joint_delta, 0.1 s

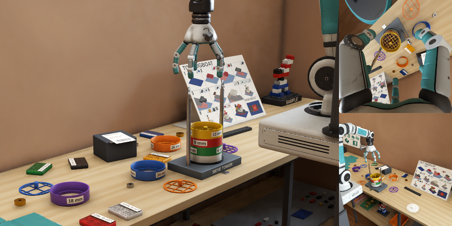R joints -11 -1 114 0 66 12, 474 79 335, 0 1 -100, 100 -2 0, 137, tips 0 -77 147, 73 -24 147, 45 62 147, -45 62 147, -73 -24 147. Torso joints 653. Base. Camera -638 1458 646, 65 -72 -25, -74 -67 0

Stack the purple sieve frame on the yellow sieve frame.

R499500500499500501501t500500500i500500500m500500500r500500500l500500500 B501542501
